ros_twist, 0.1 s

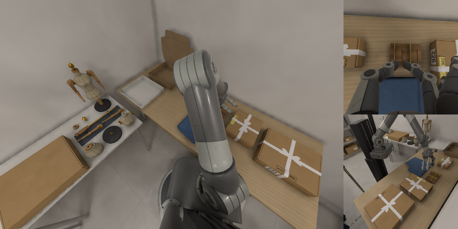R 667 -54 136, 44 -28 -86, -48 -88 4, 8, tips 0 -16 176, 30 124 158, 0 15 178, -30 122 160. Base. Camera 10 173 836, 54 12 -83, 22 -97 0

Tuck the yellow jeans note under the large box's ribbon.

twist: {linear: {x: 0.040, y: 0.042, z: -0.136}, angular: {x: -0.12, y: -0.13, z: -0.05}}
gripper: {position: 0.009}
thumb: {thumb_x: 0.000, thumb_y: 0.000, thumb_z: 0.000}
index: {index_x: 0.000, index_y: 0.000, index_z: 0.000}
middle: {middle_x: 0.000, middle_y: 0.000, middle_z: 0.000}
ring: {ring_x: 0.000, ring_y: 0.000, ring_z: 0.000}
cmd_vel: {linear: {x: 0.000, y: 0.000}, angular: {z: 0.00}}
